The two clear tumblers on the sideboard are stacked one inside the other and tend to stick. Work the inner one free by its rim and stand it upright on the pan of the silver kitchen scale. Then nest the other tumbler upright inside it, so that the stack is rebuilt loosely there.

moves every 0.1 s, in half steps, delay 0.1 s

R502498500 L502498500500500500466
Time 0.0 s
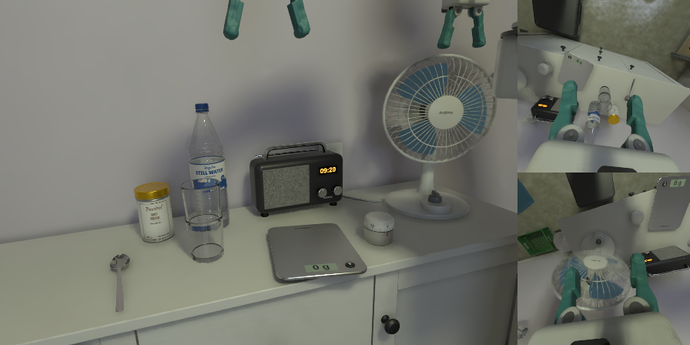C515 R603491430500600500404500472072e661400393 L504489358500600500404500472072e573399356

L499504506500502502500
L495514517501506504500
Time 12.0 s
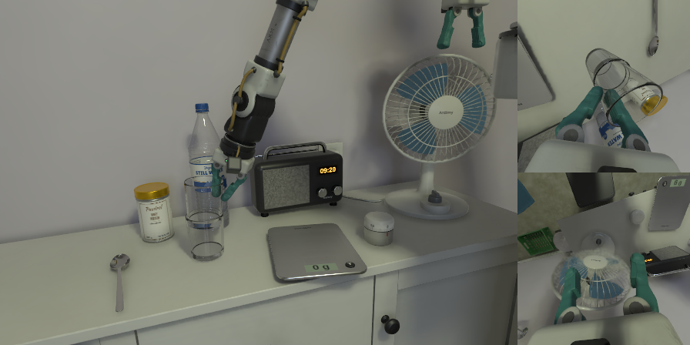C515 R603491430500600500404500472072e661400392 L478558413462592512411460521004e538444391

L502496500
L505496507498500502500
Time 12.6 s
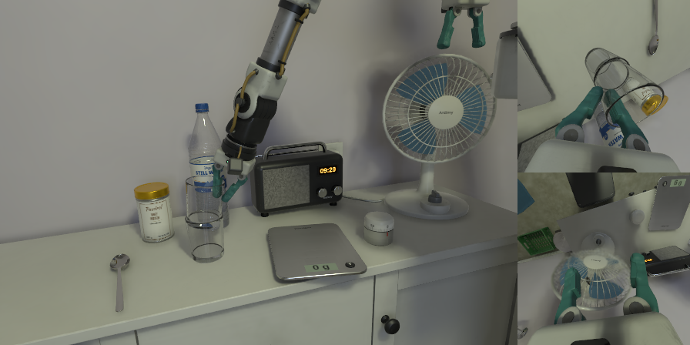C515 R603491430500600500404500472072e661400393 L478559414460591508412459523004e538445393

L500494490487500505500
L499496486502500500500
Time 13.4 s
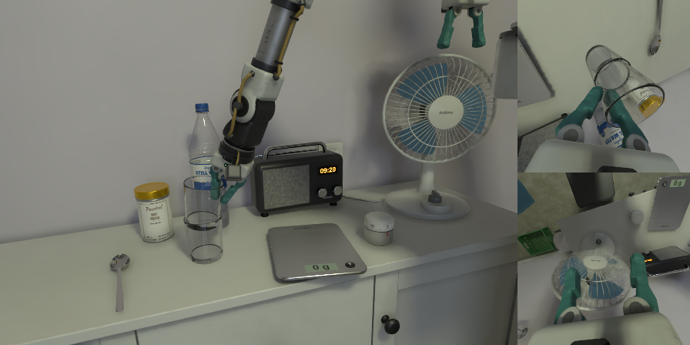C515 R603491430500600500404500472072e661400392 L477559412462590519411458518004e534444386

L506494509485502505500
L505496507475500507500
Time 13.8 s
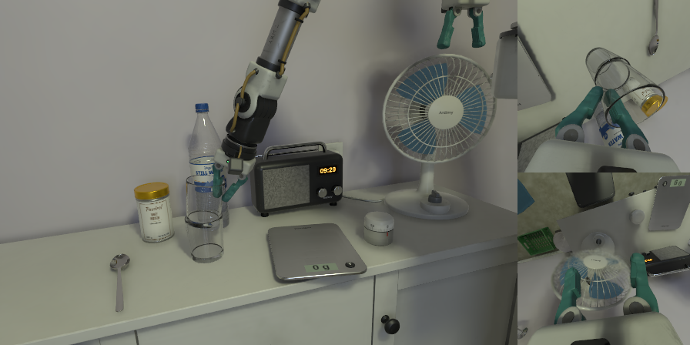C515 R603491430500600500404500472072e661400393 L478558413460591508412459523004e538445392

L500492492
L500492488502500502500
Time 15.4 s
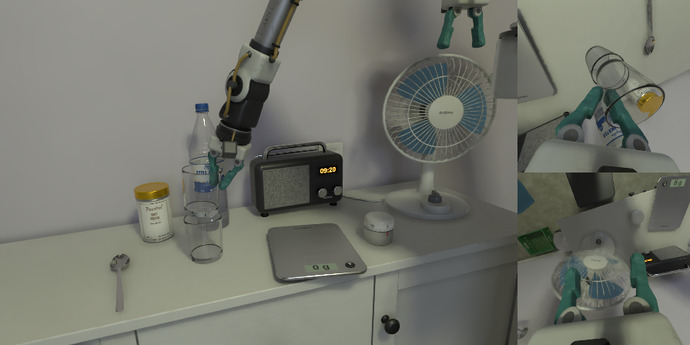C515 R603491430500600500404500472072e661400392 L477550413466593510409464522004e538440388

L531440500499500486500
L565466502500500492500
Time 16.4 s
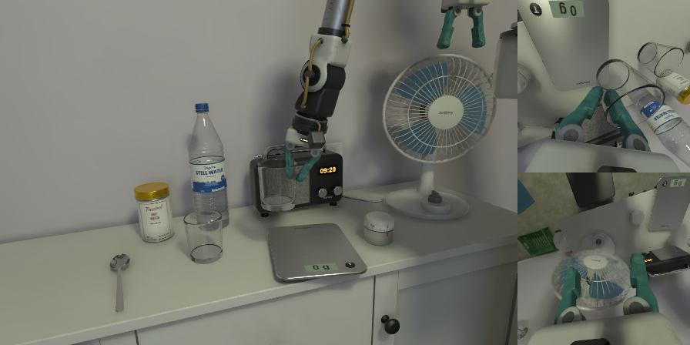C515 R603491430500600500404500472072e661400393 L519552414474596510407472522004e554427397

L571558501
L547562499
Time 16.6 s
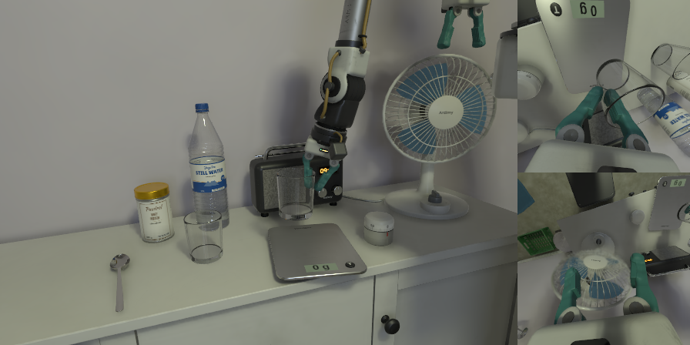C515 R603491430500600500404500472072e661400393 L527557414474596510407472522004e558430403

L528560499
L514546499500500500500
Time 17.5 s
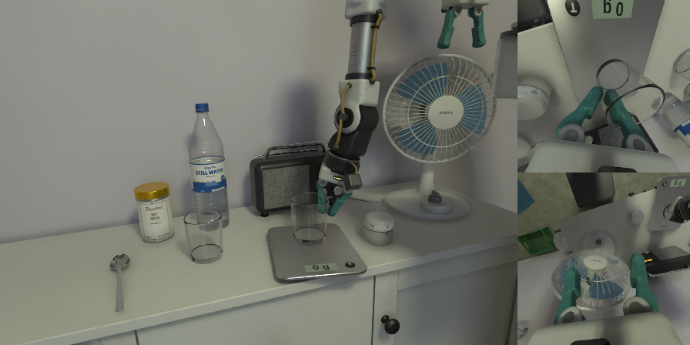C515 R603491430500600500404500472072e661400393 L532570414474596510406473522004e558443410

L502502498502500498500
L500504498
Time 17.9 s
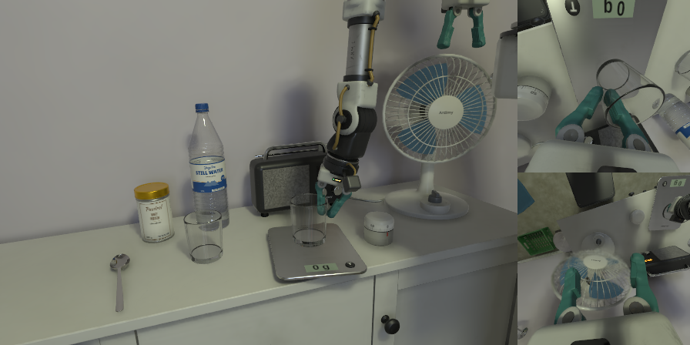C515 R603491430500600500404500472072e661400393 L532571414475596510406474522004e557444409

L504500499
L504500499
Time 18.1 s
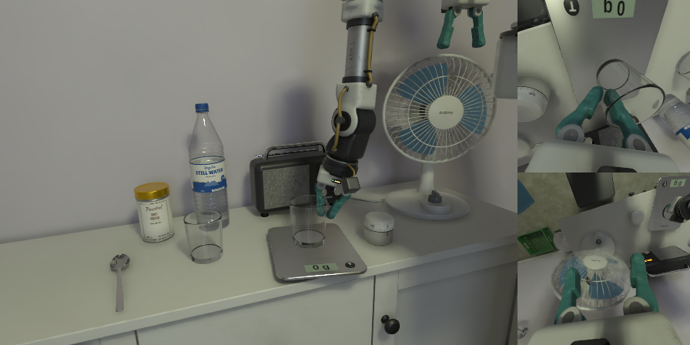C515 R603491430500600500404500472072e661400393 L532572414476596510406474522004e556444409

L502500500
L502500498
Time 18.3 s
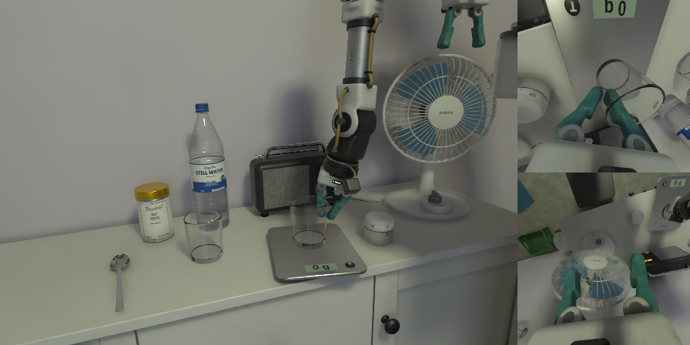C515 R603491430500600500404500472072e661400393 L532572414476596510406474522004e556444409

L502500498
L502496498
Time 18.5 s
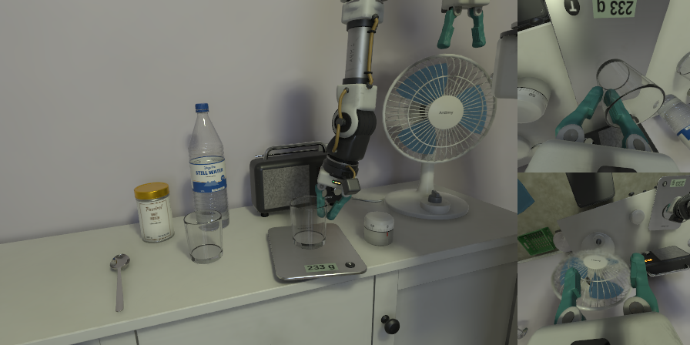C515 R603491430500600500404500472072e661400393 L532572414476596510406474522004e556445409

hold
L502496500
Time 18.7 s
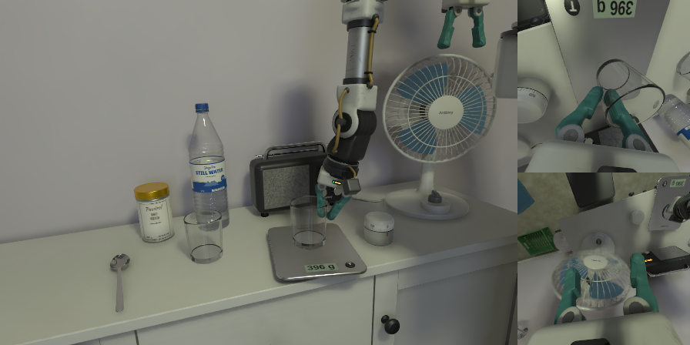C515 R603491430500600500404500472072e661400393 L532572414475596510406474522004e556445409

hold
hold
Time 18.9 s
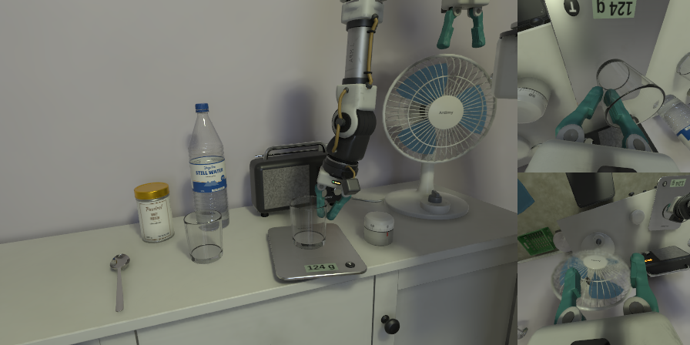C515 R603491430500600500404500472072e661400393 L532572414476596510406474522004e556444409

hold
L502498498500500500532
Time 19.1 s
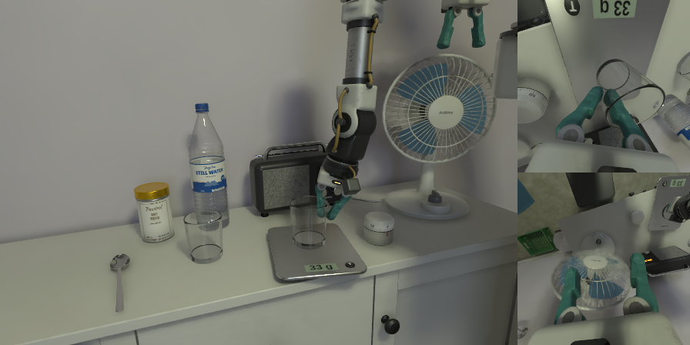C515 R603491430500600500404500472072e661400393 L532572414476596510406474522004e556444409

hold
hold
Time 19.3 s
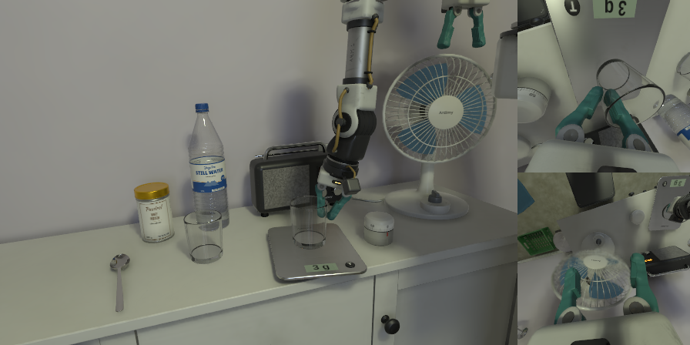C515 R603491430500600500404500472072e661400393 L532572414476596510406474522004e556444409

hold
L502498500
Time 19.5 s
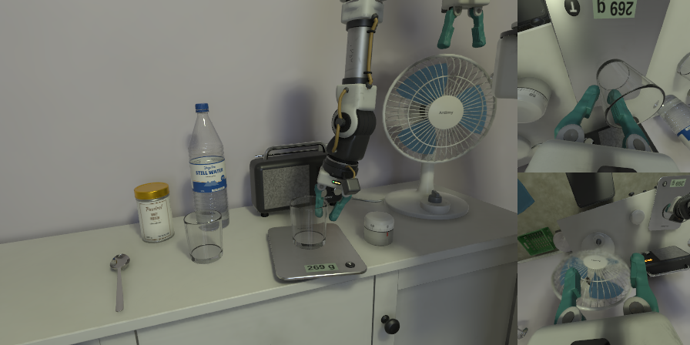C515 R603491430500600500404500472072e661400393 L532572414476597510406474522024e556444409

hold
L502492500
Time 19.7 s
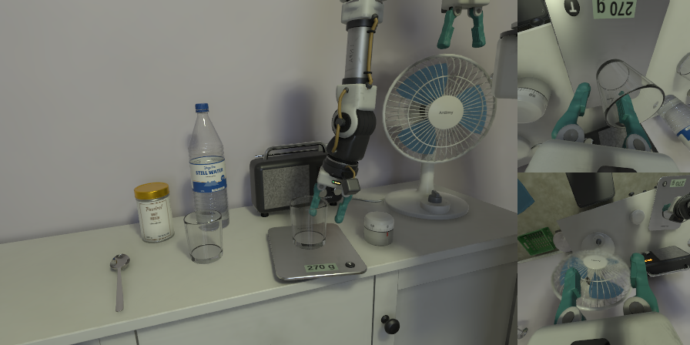C515 R603491430500600500404500472072e661400393 L532572414476596510406474522038e556444409

L502478498
L502458498
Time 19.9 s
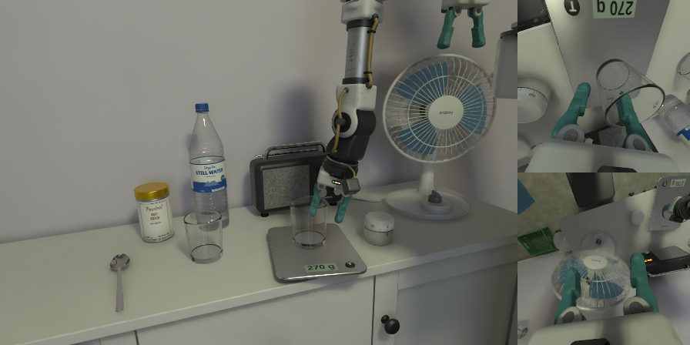C515 R603491430500600500404500472072e661400393 L532572414476596510406474522038e556444409

L504440497
L496432499
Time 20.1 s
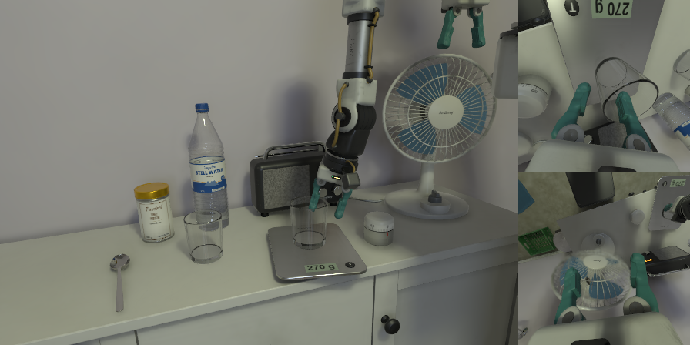C515 R603491430500600500404500472072e661400393 L532568414476596510406474522038e557441408

L479434498
L451448497
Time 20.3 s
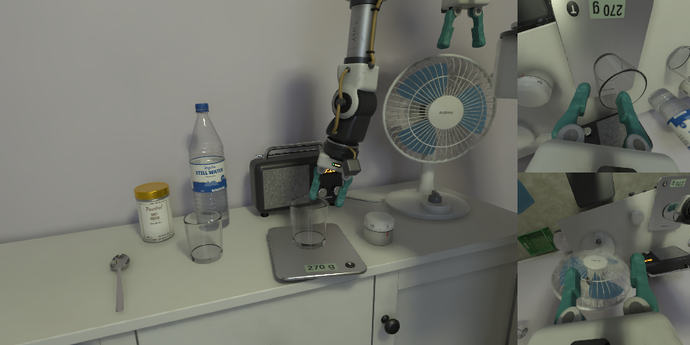C515 R603491430500600500404500472072e661400393 L532562414476596510406474522038e559434406

L422472497498500502500
L400492497499500504500
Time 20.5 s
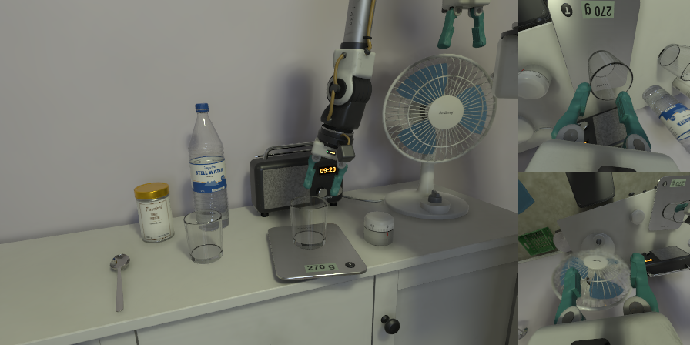C515 R604491430500600500404500472072e661400393 L527556414476596510406474522038e558430402

L391500494499500504500
L391500494499500504500
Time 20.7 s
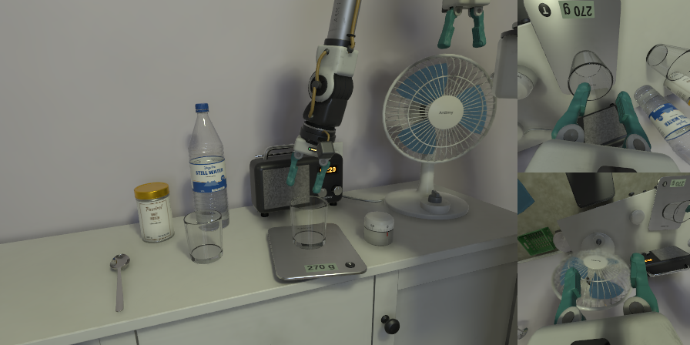C515 R604491430500600500404500472072e661400393 L518555414475596509406473522038e553431399

L393500494499500504500
L393498494499500504500
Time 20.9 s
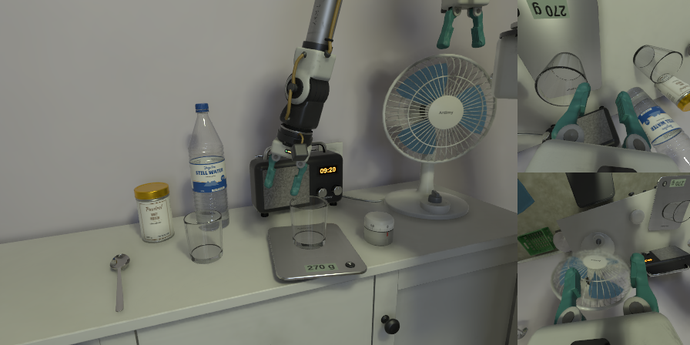C515 R603491430500600500404500472072e661400393 L506556413474596509407472522038e547433396

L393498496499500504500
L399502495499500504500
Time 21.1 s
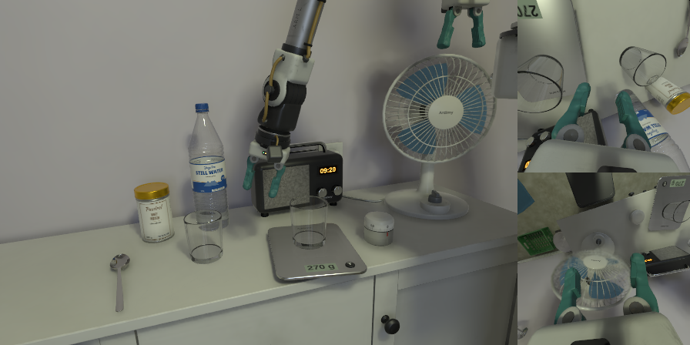C515 R603491430500600500404500472072e661400392 L495556413473596508407472523038e542436392

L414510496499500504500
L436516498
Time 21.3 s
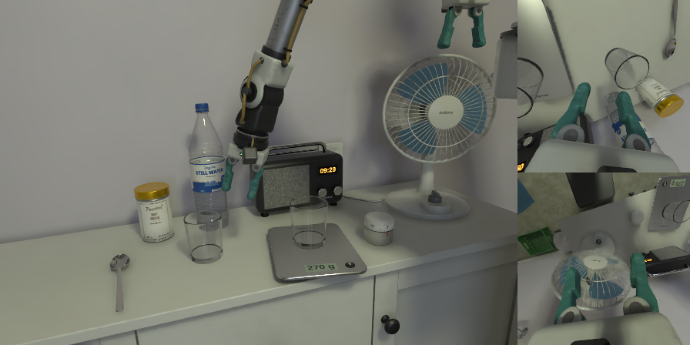C515 R603491430500600500404500472072e661400392 L485556413472596508407471523038e538441389

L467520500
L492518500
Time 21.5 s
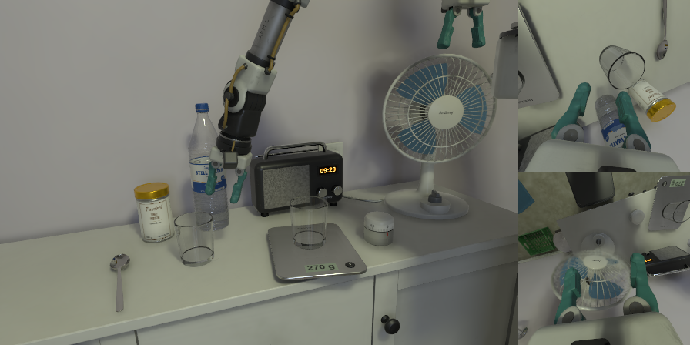C515 R603491430500600500404500472072e661400393 L477558412471595507407470523038e535445387

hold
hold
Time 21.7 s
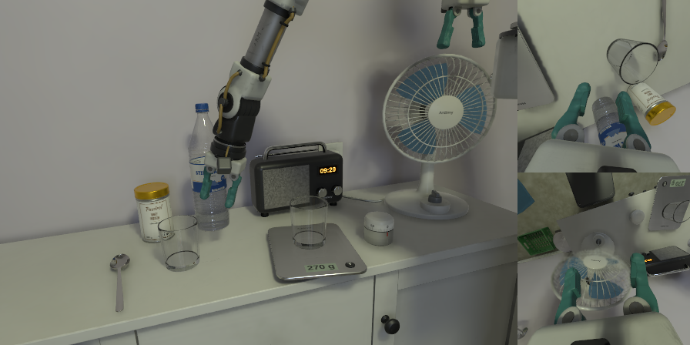C515 R603491430500600500404500472072e661400392 L476560412471595507407470523038e534448387

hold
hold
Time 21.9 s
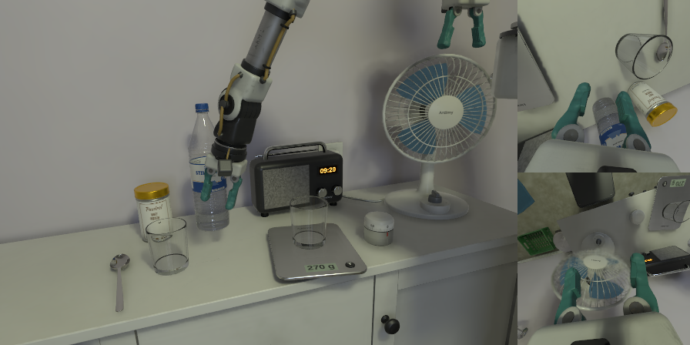C515 R603491430500600500404500472072e661400392 L476561412471595507408470523038e534448387

L493498495
L479498488
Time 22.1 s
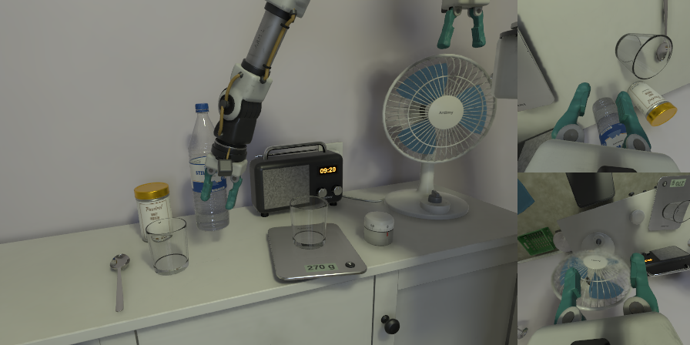C515 R603491430500600500404500472072e661400393 L476561412471595507408470523038e534448387

L459498477500500502500
L445500468
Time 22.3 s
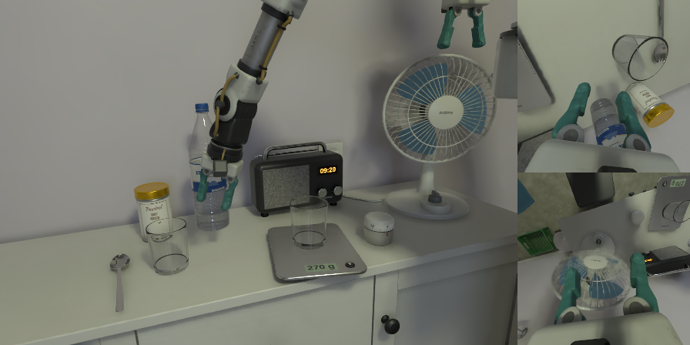C515 R603491430500600500404500472072e661400393 L473561411470595507408469523038e533449386

L440500465
L445500468
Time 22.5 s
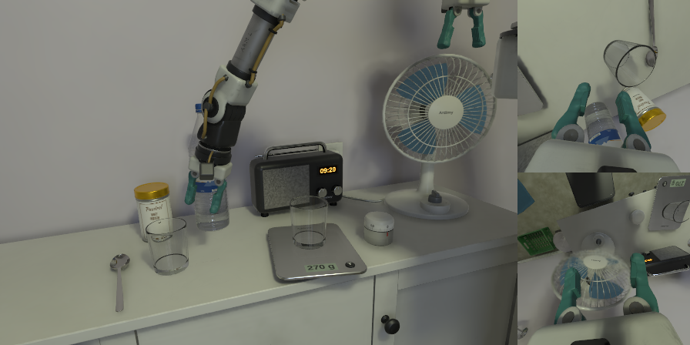C515 R603491430500600500404500472072e661400392 L467561408470595507408469523038e531452383

L461498479
L477496486
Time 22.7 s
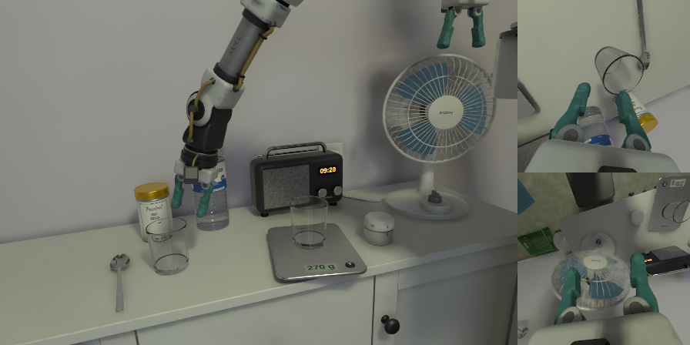C515 R603491430500600500404500472072e661400393 L461562405470595507408469523038e528455379

L491496494
hold
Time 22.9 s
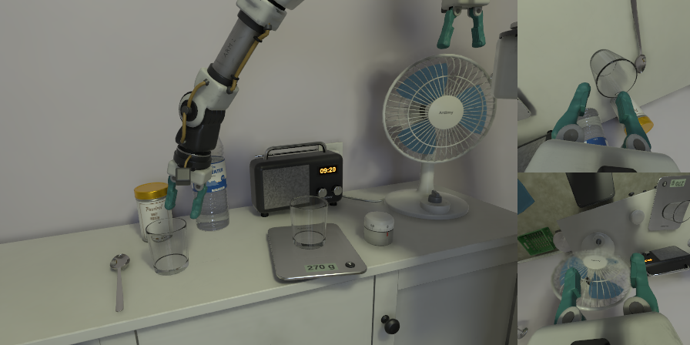C515 R603491430500600500404500472072e661400393 L459561404470595508408469523038e528457378

hold
L504498497
hold
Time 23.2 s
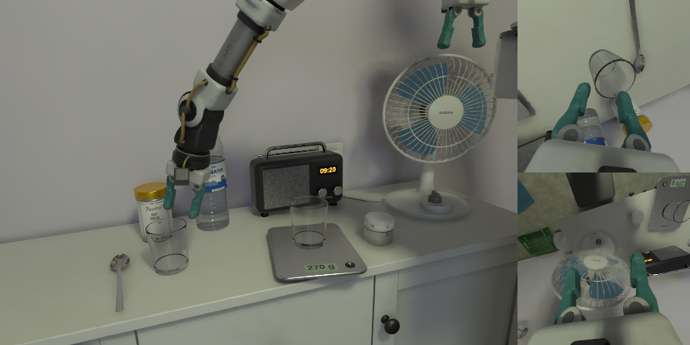C515 R603491430500600500404500472072e661400393 L459561404470595508408469523038e527458377

L504502497
L503512495
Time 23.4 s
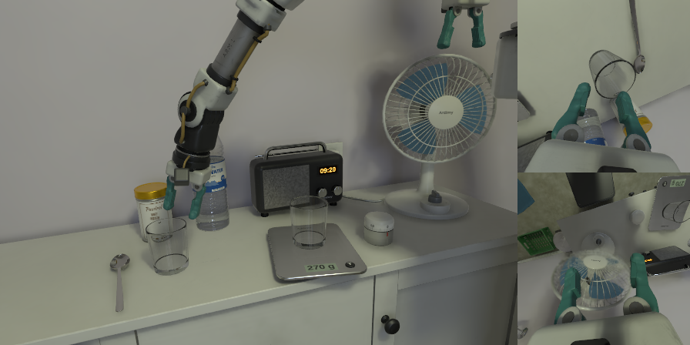C515 R603491430500600500404500472072e661400393 L459562404470595508408469523038e527458377

L503528495
L503544493
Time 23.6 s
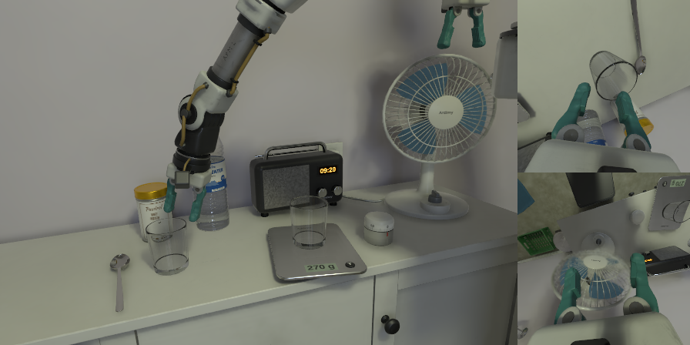C515 R603491430500600500404500472072e661400393 L459564403470595508408469523038e527459377

L505552493
L503552495
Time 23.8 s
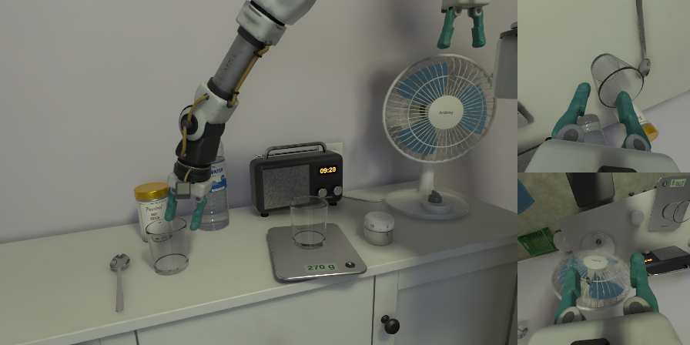C515 R603491430500600500404500472072e661400393 L459569403470595507408469523038e527463377

L504542497
L502530500
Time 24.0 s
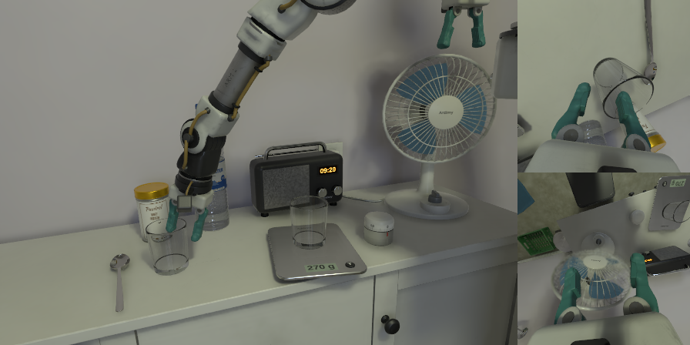C515 R603491430500600500404500472072e661400393 L459574403470595507408469523038e527468377

L502514500
hold
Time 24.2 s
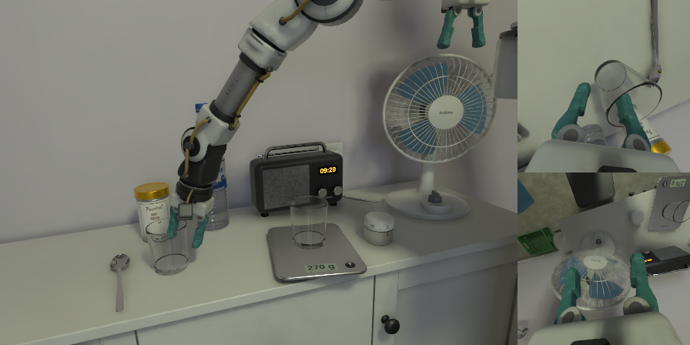C515 R603491430500600500404500472072e661400393 L459577403470595507408469523038e527472377

L504498497
hold
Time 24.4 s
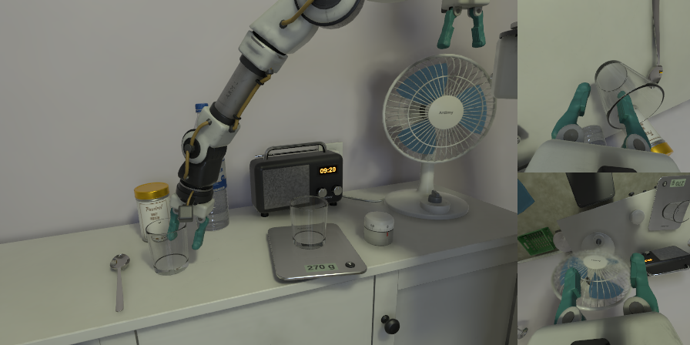C515 R603491430500600500404500472072e661400393 L459577403470595508408469523038e527473377

L504498497500498500462
hold
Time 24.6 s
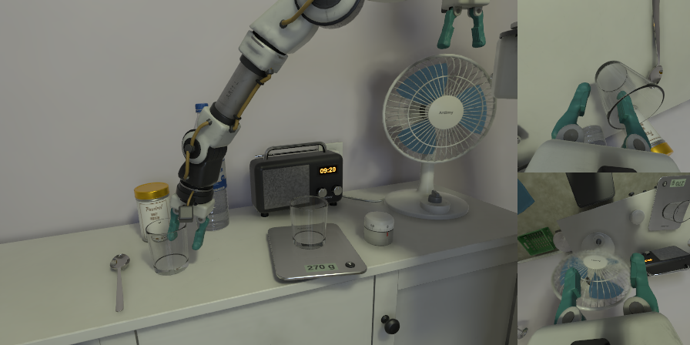C515 R603491430500600500404500472072e661400393 L459577403470595508408469523038e527473377

hold
L502496500
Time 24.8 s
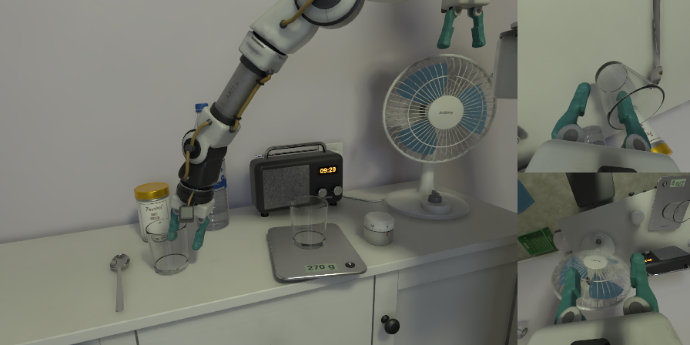C515 R603491430500600500404500472072e661400393 L459577403470595507408469522037e527473377

hold
hold
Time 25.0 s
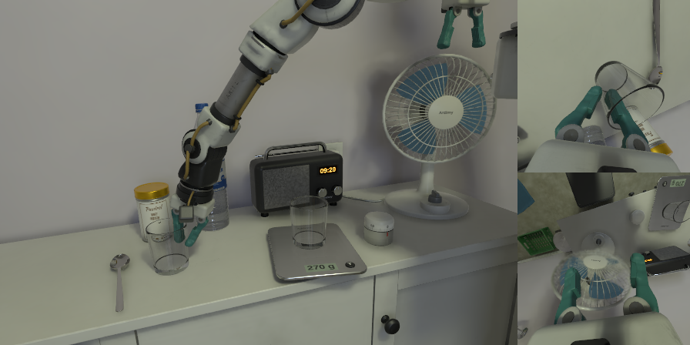C515 R603491430500600500404500472072e661400393 L459577403470595507408469522003e527473377

hold
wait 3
L502484500
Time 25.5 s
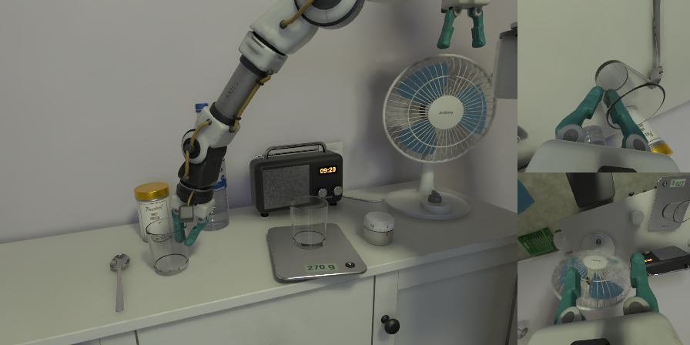C515 R603491430500600500404500472072e661400393 L459577403470595507407469522003e527473377

L502468500
L502440500
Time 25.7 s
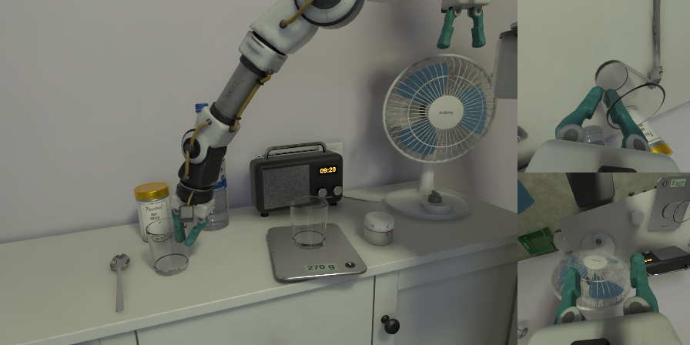C515 R603491430500600500404500472072e661400393 L459577403470595507407469522003e527472377

L506418497
L510404498
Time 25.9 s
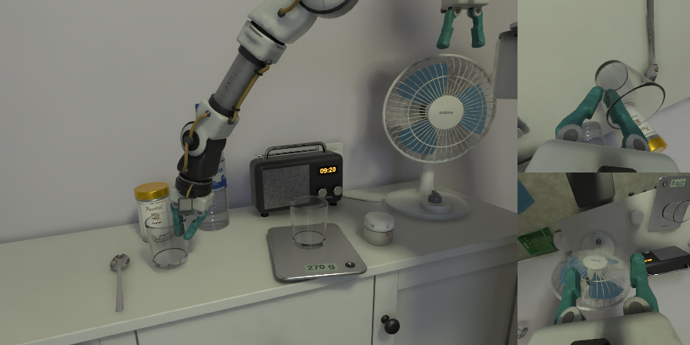C515 R603491430500600500404500472072e661400392 L459572403470595507407469522003e527467377

L518406501
L542416506
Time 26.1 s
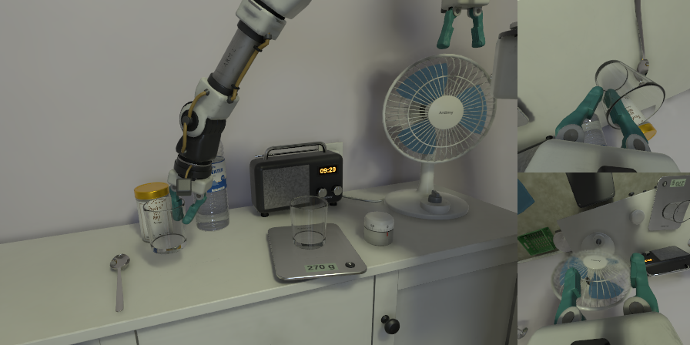C515 R603491430500600500404500472072e661400392 L460563403470595507408469522003e527458377

L569432511
L594450514
